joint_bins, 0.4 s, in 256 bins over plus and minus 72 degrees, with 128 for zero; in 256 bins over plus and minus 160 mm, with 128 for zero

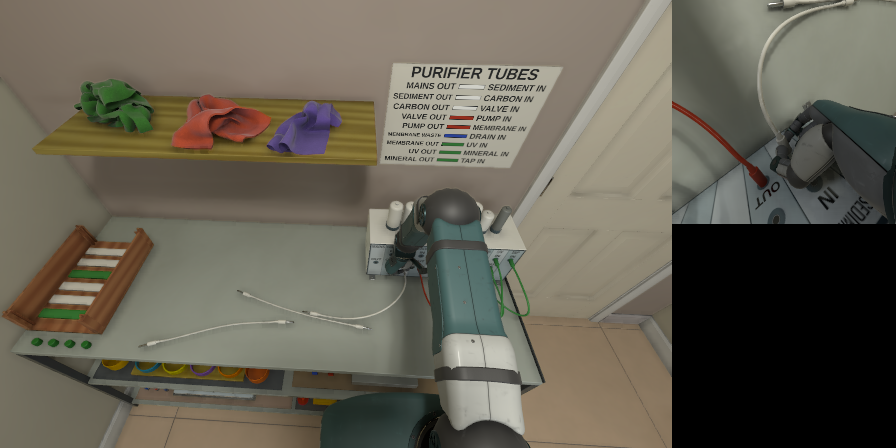R joints 2 70 84 12 -105, 630 -53 878, 33 -59 -74, -3 77 -63, 0, tips 19 36 105, 19 58 107, 7 45 63. Torso joints 844. Base. Head 2 48. Camera 18 176 1794, 67 2 -74, 4 -100 0

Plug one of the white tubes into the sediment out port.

128 128 129 128 128 20 126 111 135 125 145 135 128 128 128 128 128 128 128 128 128
